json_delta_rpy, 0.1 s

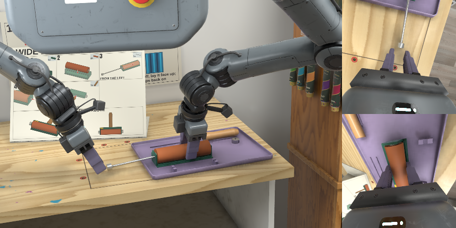R 396 -143 877, 38 11 -92, -88 -26 -39, 40. L 330 94 872, 12 -42 -90, -96 -28 0, 27. Base. Camera -947 -81 1444, 94 -1 -33, -3 -100 -4

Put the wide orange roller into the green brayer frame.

{"right": {"grip": 0.36}, "left": {"grip": 0.08}}
